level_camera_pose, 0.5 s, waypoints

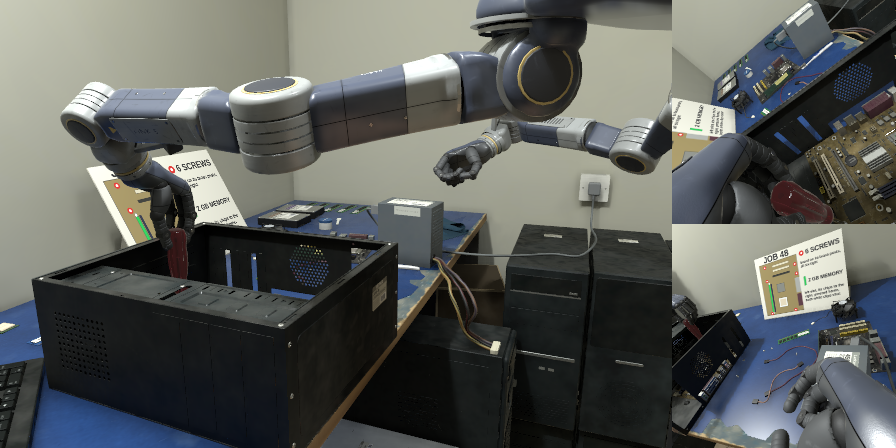R 271 196 1211, -27 56 -78, -92 9 39, 8, tips 18 30 106, 18 64 108, 7 43 74, -10 40 66, -21 40 59. L -271 224 845, 1 100 2, -38 2 -93, 23, tips 17 -28 125, 22 -67 126, 5 -64 125, -13 -59 121, -28 -61 109. Base. Camera 411, 0 24 97, 100 2 0
R568549553473556422408509539008t500500500i500500500m500500500r500500500l500500500 L432556461501600502462502407023t500500500i500500500m500500500r500500500l500500500 B500500500

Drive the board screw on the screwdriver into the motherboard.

Rt500499500r500500499l499500499 L432552460499600502530502405007t503473491i498524491m500505498r500499500l500499500
